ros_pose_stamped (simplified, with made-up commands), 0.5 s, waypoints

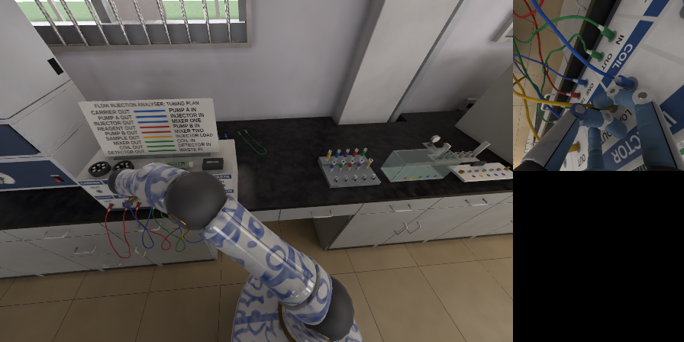R 481 471 143, 47 -2 -88, 88 -3 47, 15, tips 0 28 102, 8 -3 126, -8 -3 125. Base. Head -5 47. Camera 17 144 747, 68 -6 -73, -9 -100 0
pose: {position: {x: 0.4810, y: 0.4713, z: 0.1434}, orientation: {x: 0.697, y: 0.675, z: 0.167, w: 0.176}}
gripper: {position: 0.0147}
thumb: {thumb_x: 0.0000, thumb_y: 0.0284, thumb_z: 0.1025}
index: {index_x: 0.0083, index_y: -0.0032, index_z: 0.1255}
middle: {middle_x: -0.0081, middle_y: -0.0034, middle_z: 0.1254}
base: {forward: 0.0000, left: 0.0000, turn_left: 0.000}
head: {pan: -0.086, tilt: 0.821}

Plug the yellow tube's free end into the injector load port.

pose: {position: {x: 0.4976, y: 0.4687, z: 0.1433}, orientation: {x: 0.698, y: 0.674, z: 0.167, w: 0.176}}
gripper: {position: 0.0124}
thumb: {thumb_x: 0.0000, thumb_y: 0.0283, thumb_z: 0.1006}
index: {index_x: -0.0077, index_y: -0.0009, index_z: 0.1164}
middle: {middle_x: 0.0075, middle_y: -0.0001, middle_z: 0.1163}
base: {forward: -0.0001, left: 0.0000, turn_left: 0.000}
